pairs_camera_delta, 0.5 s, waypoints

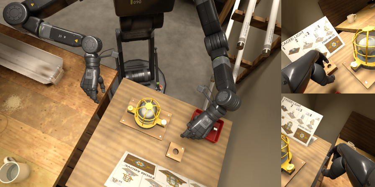R -178 11 852, 16 65 74, -29 75 -60, 29, tips 15 16 124, 15 77 125, 6 43 74, -10 40 66, -22 39 59. L 197 159 841, -30 39 87, 58 -65 49, 29, tips 15 -16 124, 15 -77 125, 6 -44 74, -10 -41 66, -21 -40 59. Base. Camera 947, 4 -40 -91

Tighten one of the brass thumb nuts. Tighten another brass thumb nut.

done
